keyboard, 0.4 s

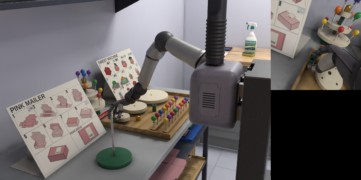R -131 627 1412, -30 84 -45, -83 0 55, 29, tips 12 18 104, 20 59 105, 5 61 105, -9 34 56. Base. Camera 676, -1 32 95, 100 3 0

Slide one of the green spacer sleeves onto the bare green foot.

> f1 x13 thumb 0 4 0 index 0 -6 0 middle 0 -5 0
